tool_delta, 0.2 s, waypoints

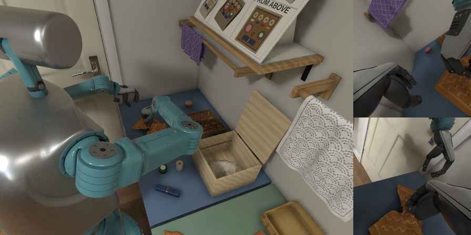R -133 761 796, 0 100 0, -61 0 79, 0, tips 13 46 121, 22 56 125, 4 58 125. L -228 702 907, 12 98 13, -65 18 -74, 29, tips 15 -25 124, 21 -69 125, 4 -69 125. Base. Camera 807, 1 67 75, 100 -2 0

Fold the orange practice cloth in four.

R494500501500500500519t503480504i499509501m500507501 L500500500500500500501t500500500i500500500m500500500 B500500500
